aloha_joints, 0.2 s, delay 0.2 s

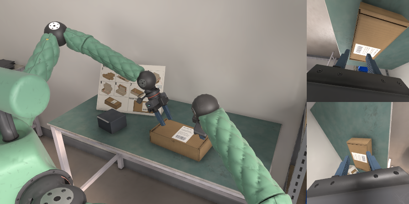R joints 86 62 -67 128 -98 76 -42, 681 -214 200, 48 33 -81, -80 -22 -56, 50. L joints 131 35 -128 118 119 -38 169, 683 16 147, 14 -45 -88, 97 25 3, 50. Torso joints 462. Camera -15 -739 770, 57 69 -45, 76 -65 -4
[2.294, 0.603, -2.225, 2.066, 2.084, -0.670, 2.945, 0.46, 1.500, 1.088, -1.167, 2.236, -1.716, 1.323, -0.737, 0.46, 0.462]

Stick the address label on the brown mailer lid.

[2.369, 0.762, -2.227, 2.128, 2.125, -0.781, 2.865, 0.46, 1.498, 1.090, -1.168, 2.235, -1.716, 1.321, -0.739, 0.46, 0.462]
